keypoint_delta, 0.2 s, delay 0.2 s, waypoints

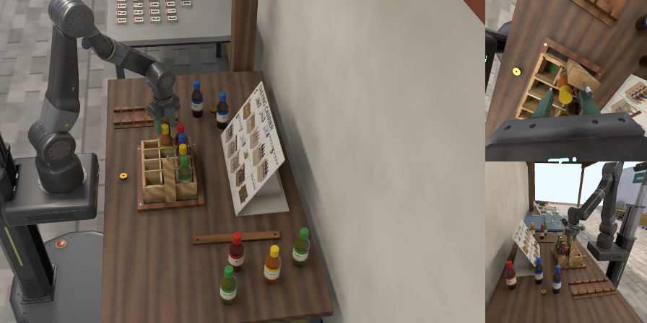R -229 1328 1481, 0 100 0, 75 0 66, 50. Base. Camera 1500, 3 71 70, 100 -4 0

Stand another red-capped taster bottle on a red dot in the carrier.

R499488500501501500500500501 B501500500
